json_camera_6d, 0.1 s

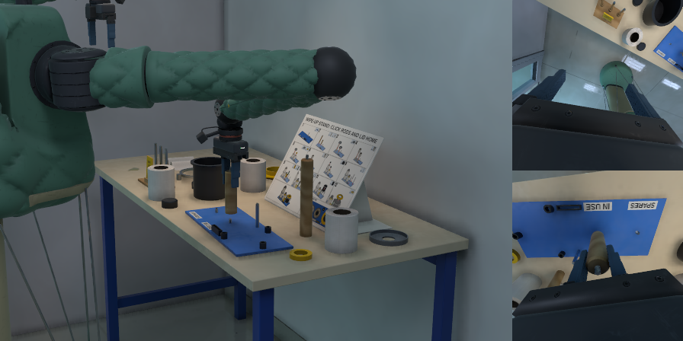R -71 31 2209, 0 97 24, -58 -20 79, 33. L -484 -402 2481, 0 97 24, 63 19 -75, 110. Base. Camera 697, 0 -97 -24
{"right": {"position": [-0.071, 0.031, 2.209], "rotation": [-0.817, 0.138, -0.560, -0.577, -0.200, 0.792], "gripper": 0.033}, "left": {"position": [-0.484, -0.402, 2.481], "rotation": [0.776, -0.149, 0.613, 0.631, 0.188, -0.752], "gripper": 0.110}, "base": [0.000, 0.000, 0.000]}

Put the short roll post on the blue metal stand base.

{"right": {"position": [-0.072, 0.038, 2.210], "rotation": [-0.817, 0.140, -0.559, -0.577, -0.201, 0.792], "gripper": 0.000}, "left": {"position": [-0.485, -0.402, 2.481], "rotation": [0.776, -0.149, 0.613, 0.631, 0.188, -0.753], "gripper": 0.110}, "base": [0.000, 0.000, 0.000]}
